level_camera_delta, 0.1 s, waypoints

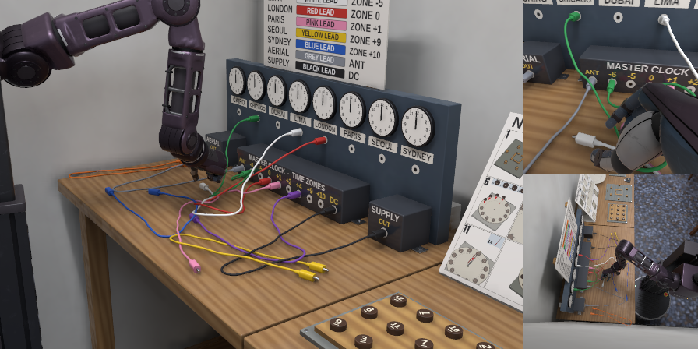R -131 445 1373, -26 78 57, 91 0 42, 17, tips 12 18 104, 13 60 105, 6 36 62, -8 34 56, -18 33 50. Base. Camera 492, 0 31 95, 100 0 0

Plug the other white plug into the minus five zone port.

R499507513500500500495t501506499i500493498m500500500r500500500l500500499 B500500500
